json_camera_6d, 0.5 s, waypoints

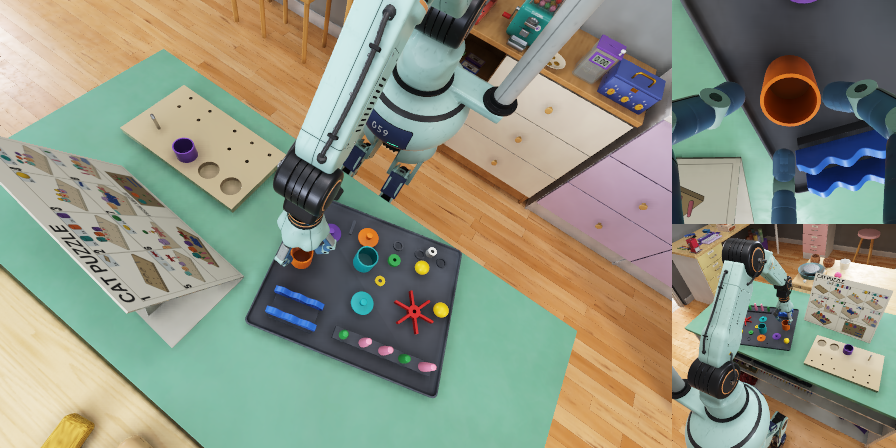R -73 45 637, -15 41 90, 33 88 -35, 60, tips 0 -38 147, 33 19 147, -33 19 147. Base. Camera 688, 14 -41 -90
{"arm": {"position": [-0.073, 0.045, 0.637], "rotation": [0.931, -0.251, 0.265, 0.335, 0.877, -0.345], "gripper": 0.060, "thumb": [0.000, -0.038, 0.147], "index": [0.033, 0.019, 0.147], "middle": [-0.033, 0.019, 0.147]}, "base": [0.000, 0.000, 0.000]}

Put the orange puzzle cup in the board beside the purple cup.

{"arm": {"position": [-0.071, 0.052, 0.643], "rotation": [0.931, -0.252, 0.264, 0.336, 0.874, -0.350], "gripper": 0.060, "thumb": [0.000, -0.039, 0.146], "index": [0.034, 0.019, 0.146], "middle": [-0.033, 0.019, 0.147]}, "base": [0.000, 0.000, 0.000]}
